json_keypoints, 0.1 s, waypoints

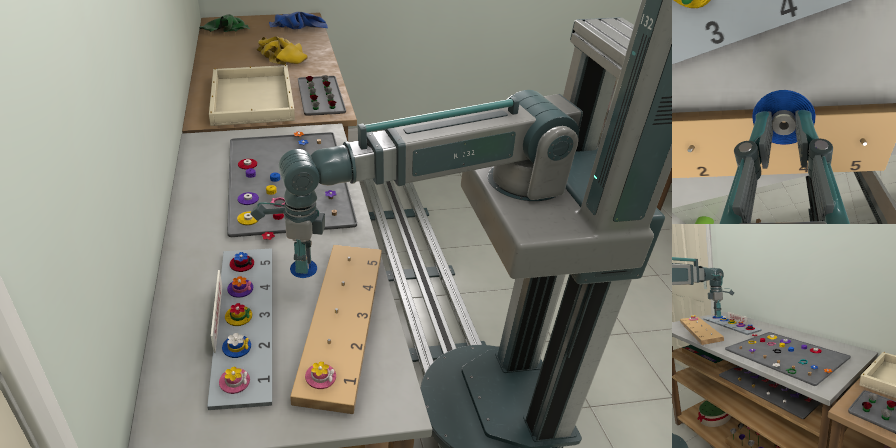R 551 62 109, 0 -1 -100, -30 -95 1, 22. Base. Camera 602 1054 944, -10 -80 -59, -99 13 0
{"arm": {"points": [550.7, 62.8, 229.3, 556.7, 81.9, 109.2, 544.3, 42.3, 109.4]}, "base": [0.0, 0.0, 0.000]}

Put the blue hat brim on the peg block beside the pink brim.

{"arm": {"points": [530.9, 173.1, 229.3, 533.5, 182.7, 109.3, 527.7, 163.5, 109.3]}}
